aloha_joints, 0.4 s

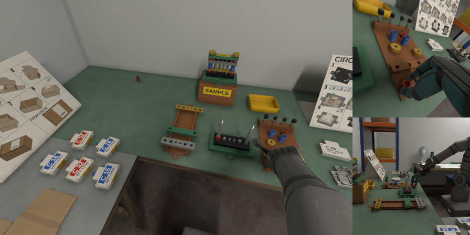R joints 38 -19 29 142 -25 21 74, 403 -73 819, 22 16 -96, 57 -82 0, 7, tips 12 25 105, 13 52 106, 5 37 58. Torso joints 368. Base. Camera 19 178 1345, 71 17 -69, 23 -97 0
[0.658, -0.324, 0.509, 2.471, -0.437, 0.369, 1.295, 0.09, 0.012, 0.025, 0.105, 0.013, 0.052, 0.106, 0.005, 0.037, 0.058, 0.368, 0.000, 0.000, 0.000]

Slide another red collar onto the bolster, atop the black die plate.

[0.614, -0.348, 0.463, 2.451, -0.392, 0.412, 1.242, 0.00, 0.013, 0.033, 0.103, 0.014, 0.043, 0.104, 0.005, 0.037, 0.056, 0.368, 0.000, 0.000, 0.000]
